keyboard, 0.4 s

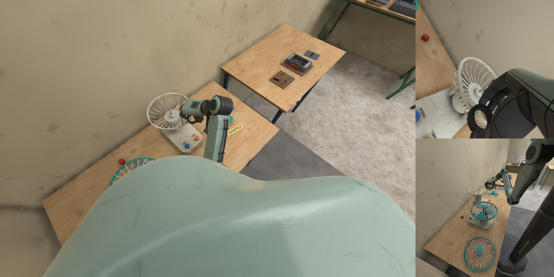R -78 664 464, -3 96 27, -91 -14 39, 46, tips 20 24 148, 31 89 150, 8 89 149, -14 52 67. Base. Camera 915, 0 89 46, 100 0 0

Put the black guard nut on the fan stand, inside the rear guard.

> a75 r20 w48 k9 q9 l3 x15
